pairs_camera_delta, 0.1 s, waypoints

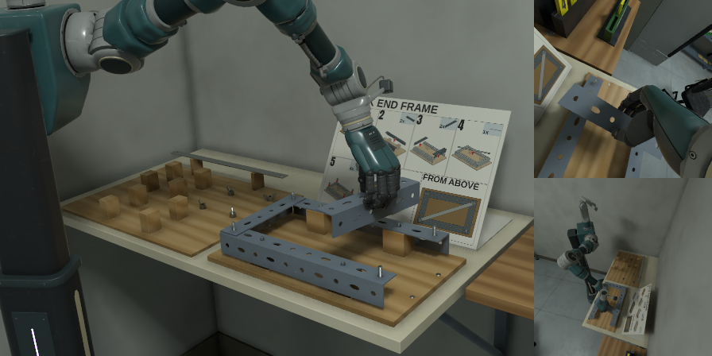R 208 30 1278, -5 81 58, 62 48 -62, 33, tips 15 21 125, 22 68 126, 4 69 126, -13 68 122, -27 63 109. Base. Camera 633, -7 -94 -34

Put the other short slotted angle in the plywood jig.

position x=+52 y=+20 z=-63 rotation rx=-0.2 ry=-3.9 rz=-2.0 grip=-15 thumb thumb_x=+3 thumb_y=+35 thumb_z=-12 index index_x=-1 index_y=-20 index_z=-6 middle middle_x=+0 middle_y=-10 middle_z=-3 ring ring_x=+0 ring_y=-3 ring_z=-1 little little_x=+0 little_y=+1 little_z=+0 | base forward=+0 left=+0 turn_left=+0.0
